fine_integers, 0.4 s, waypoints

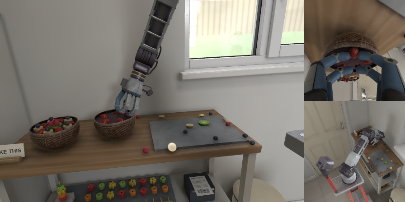R 628 -539 85, 46 20 -86, -38 92 1, 15, tips 18 -16 130, 18 15 131, -18 11 129, -18 -11 129. Camera 559 118 329, -8 -95 -29, -99 10 -5
62780,-53867,8488,-5107,25712,1496,1474,1842,-1613,13019,1842,1461,13134,-1842,1088,12910,-1842,-1131,12922

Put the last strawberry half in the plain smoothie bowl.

62788,-53896,8528,-5111,25712,1478,1900,1842,-1894,13033,1842,1739,13145,-1842,1439,12959,-1842,-1483,12973
